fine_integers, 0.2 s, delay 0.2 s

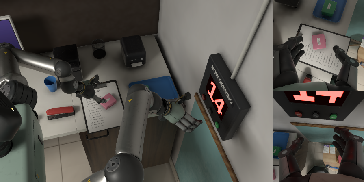R 694 83 367, 72 4 -70, 13 -99 8, 83, tips 0 -51 145, 23 50 147, 0 50 147, -23 50 147. L 373 443 142, 54 27 -79, 29 -95 -13, 84, tips 0 52 145, 23 -50 146, 0 -50 147, -23 -50 147. Camera 346 -435 1328, 15 57 -81, 97 -24 0
69397,8275,36680,28599,2375,12164,8331,0,-5130,14465,2303,4972,14654,0,4972,14654,-2303,4971,14654,37332,44332,14155,-27651,-3486,-8934,8438,0,5176,14485,2303,-4981,14634,0,-5032,14683,-2303,-4966,14669

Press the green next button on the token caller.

72102,7607,33949,28598,2380,12152,8387,0,-5143,14456,2303,4933,14643,0,4933,14643,-2303,4933,14643,37331,44340,14146,-27652,-3489,-8936,8451,0,5195,14485,2303,-5028,14636,0,-4997,14684,-2303,-4981,14672
